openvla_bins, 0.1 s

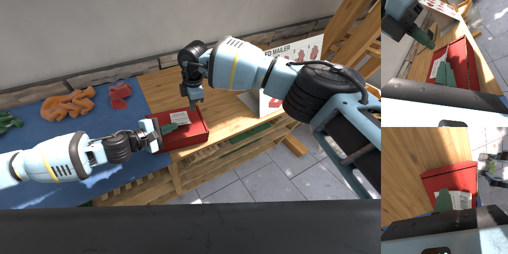R 8 -80 583, 0 59 81, 28 78 -57, 0. L -65 -3 549, 71 -31 63, 17 95 27, 0. Base. Head -1 53. Camera 557, 0 -60 -80

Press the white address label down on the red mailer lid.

118 135 129 128 128 128 1 128 130 130 125 129 127 0 128 128 128 128 128
